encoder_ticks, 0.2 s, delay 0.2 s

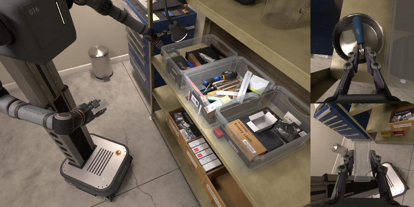R joints -32 2 124 61 -91 135, 255 -25 225, -2 86 -52, 72 -34 -60, 34. L joints -24 55 63 33 -23 -122, 326 709 79, 38 46 -80, 81 -58 5, 15. Torso joints 909. Camera 713 -482 907, -25 62 -75, 93 36 -1
1680,2075,3455,2742,1017,3587,34,1777,2676,2766,2419,1783,658,15,909

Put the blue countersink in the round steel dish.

1679,2076,3455,2743,1018,3587,0,1893,2599,2636,2465,1810,487,0,910
